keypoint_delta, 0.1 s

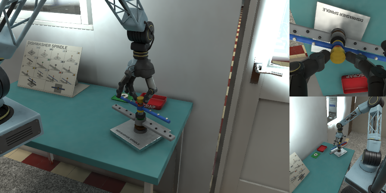R -13 481 950, 0 100 -1, -83 0 55, 28, tips 0 -27 175, 30 95 176, 0 24 178, -30 96 176. Camera 669, 0 45 89, 100 -1 0

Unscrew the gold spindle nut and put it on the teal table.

R500495500488500508513500492t500512496i500500500m500482493r500500500
